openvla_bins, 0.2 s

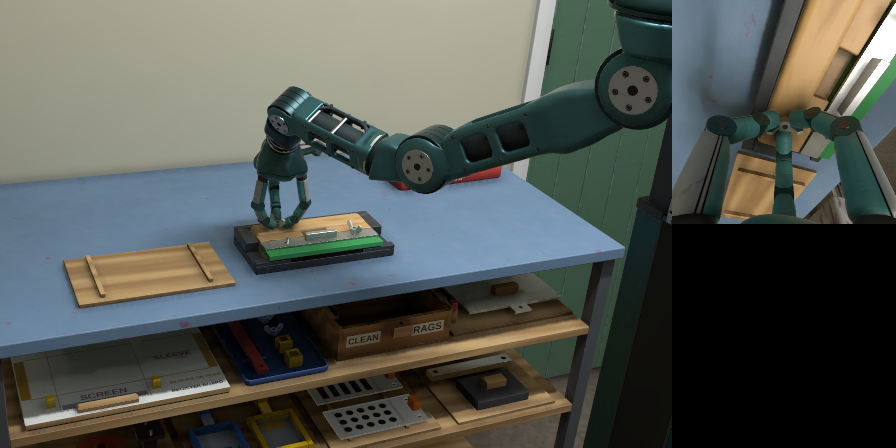R -106 -8 1675, -7 90 43, 25 43 -87, 14, tips 0 -14 150, 13 8 150, -14 8 151. Base. Camera 772, 7 -90 -43

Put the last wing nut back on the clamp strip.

132 126 120 128 131 129 0 128 129 128 126 127 127 131 126 127 128 128 128
